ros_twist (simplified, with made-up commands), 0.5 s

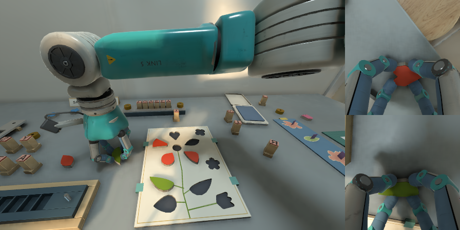R 392 81 13, 0 0 -100, 82 -57 1, 22, tips 0 -19 123, 20 0 123, 0 17 123, -17 0 123. L 308 463 13, 1 0 -100, -100 4 -1, 25, tips 0 19 123, 18 0 123, 0 -19 123, -20 0 123. Base. Head -10 33. Camera 164 -16 258, 82 -15 -55, -18 -98 0

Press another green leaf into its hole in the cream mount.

right_twist: {linear: {x: -0.025, y: -0.040, z: 0.057}, angular: {x: 0.00, y: -0.01, z: 0.22}}
right_gripper: {position: 0.007}
right_thumb: {thumb_x: 0.000, thumb_y: 0.000, thumb_z: 0.000}
right_index: {index_x: 0.000, index_y: 0.000, index_z: 0.000}
right_middle: {middle_x: 0.000, middle_y: 0.000, middle_z: 0.000}
right_ring: {ring_x: 0.000, ring_y: 0.000, ring_z: 0.000}
left_twist: {linear: {x: 0.000, y: 0.000, z: 0.000}, angular: {x: 0.00, y: 0.00, z: 0.00}}
left_gripper: {position: 0.010}
left_thumb: {thumb_x: 0.000, thumb_y: 0.000, thumb_z: 0.000}
left_index: {index_x: 0.000, index_y: 0.000, index_z: 0.000}
left_middle: {middle_x: 0.000, middle_y: 0.000, middle_z: 0.000}
left_ring: {ring_x: 0.000, ring_y: 0.000, ring_z: 0.000}
cmd_vel: {linear: {x: 0.000, y: 0.000}, angular: {z: 0.000}}
head: {pan: 0.00, tilt: 0.00}
